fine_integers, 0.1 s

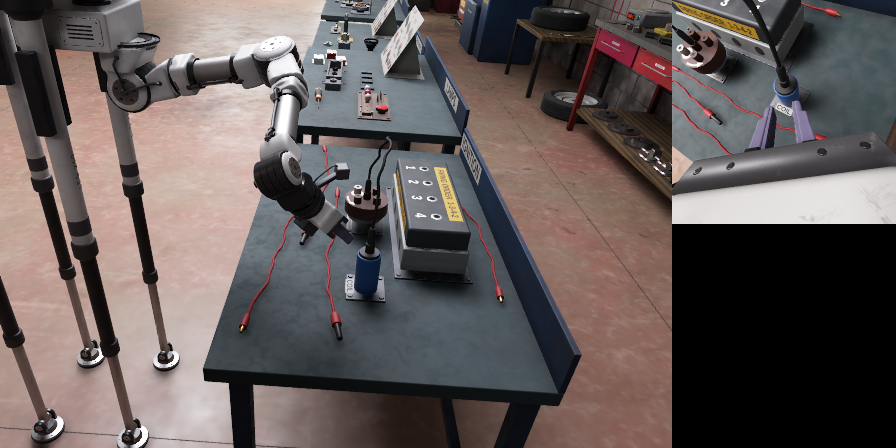R 747 -315 953, 53 41 -74, 62 -79 0, 24. Base. Camera 732 -1163 1502, 0 85 -53, 100 4 6
74656,-31454,95280,-25862,-8923,-9897,2396,0,0,0

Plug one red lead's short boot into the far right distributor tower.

73264,-30473,94949,-27512,-7130,-9113,2396,-12,-2,-1
